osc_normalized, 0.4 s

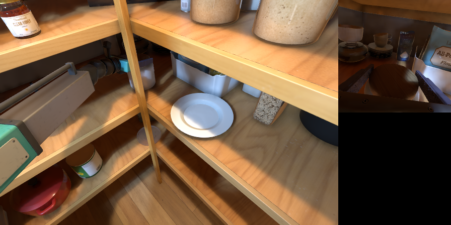R 1036 -192 147, 85 -46 -27, -48 -88 0, 119. Camera 227 -410 565, 70 8 -71, 6 -100 -6

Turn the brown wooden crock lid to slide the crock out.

[-0.192, 0.006, -0.004, 0.005, 0.005, -0.330, -0.70]
